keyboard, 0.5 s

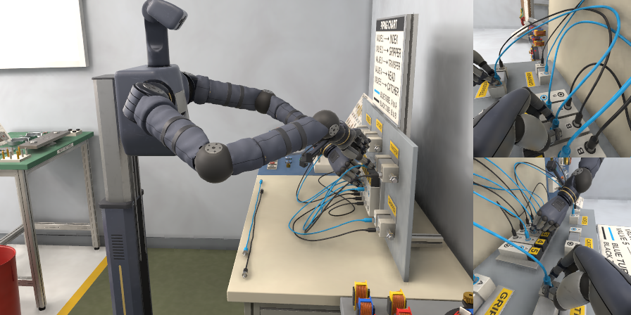R 365 365 1266, 77 64 -4, 5 0 100, 0, tips 16 36 124, 16 57 126, 7 45 63, -10 43 56, -22 42 51. L 385 484 1441, 75 64 -14, 18 0 98, 1, tips 16 -36 124, 16 -57 126, 7 -45 62, -10 -43 55, -22 -42 50. Base. Camera 604, -1 26 97, 100 3 0

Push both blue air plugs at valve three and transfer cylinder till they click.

R> a10 r15 s2 e2 z4 thumb -2 -30 12 index -6 32 14 L> a10 r15 w2 q1 z4 thumb -2 17 4 index -3 -17 5
